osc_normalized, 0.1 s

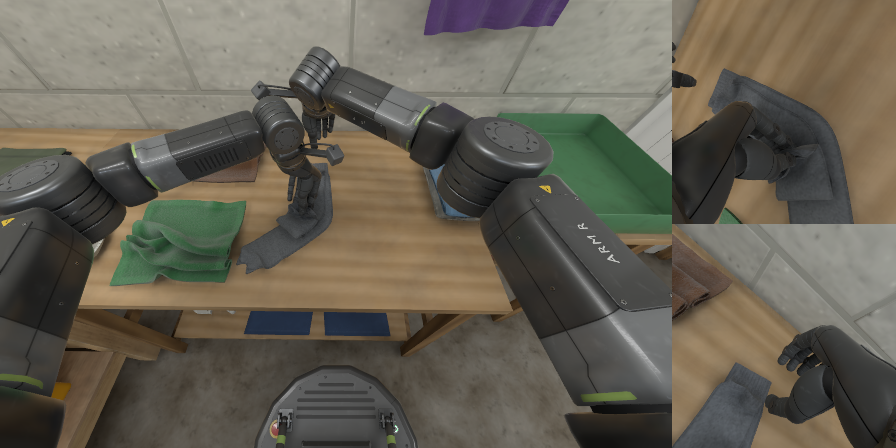R 689 57 882, 0 0 -100, 100 6 0, 41, tips 15 19 125, 21 75 125, 4 74 125, -13 74 121, -27 77 109. L 522 77 815, -39 17 -91, -82 38 42, 0, tips 15 -41 125, 22 -54 127, 5 -52 126, -13 -47 122, -28 -49 109. Base. Head 0 46. Camera 144 1 1272, 59 0 -81, 0 -100 0

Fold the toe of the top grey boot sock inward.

[0.000, 0.000, 0.000, 0.000, 0.000, 0.000, 0.15, 0.000, 0.000, 0.000, 0.000, 0.000, 0.000, 0.000, 0.000, 0.000, 0.000, 0.000, 0.000, 0.000, 0.000, 0.000, 0.006, -0.003, -0.002, 0.000, 0.000, 0.000, 1.00, -0.004, 0.026, 0.028, 0.007, -0.019, 0.019, 0.001, -0.014, 0.006, 0.000, -0.010, 0.001, -0.001, -0.013, 0.000, 0.000, 0.000, 0.000, 0.000, 0.000]
